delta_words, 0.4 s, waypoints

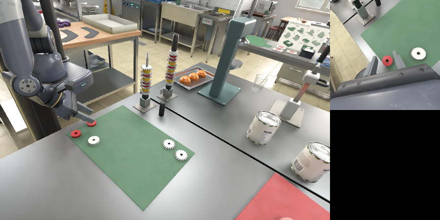R -239 468 532, 65 71 28, 40 0 -92, 45. Base. Camera 512, 7 61 79, 99 -11 0

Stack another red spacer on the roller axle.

R down 27 near 1 tipaway 0 B500500500
